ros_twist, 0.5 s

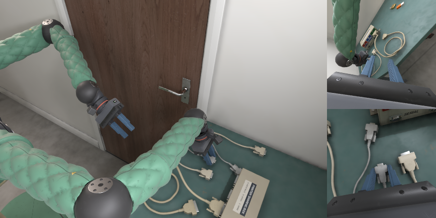R 595 -817 16, 4 -43 -90, -100 -10 0, 32. L 410 -544 179, 1 -88 -48, -44 43 -79, 36. Camera 10 -1006 883, 57 42 -70, 59 -81 0

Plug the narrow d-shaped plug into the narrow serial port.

right_twist: {linear: {x: -0.012, y: -0.015, z: 0.055}, angular: {x: 0.00, y: 0.00, z: 0.00}}
right_gripper: {position: 0.000}
left_twist: {linear: {x: 0.000, y: 0.000, z: 0.000}, angular: {x: 0.00, y: 0.00, z: 0.00}}
left_gripper: {position: 0.036}
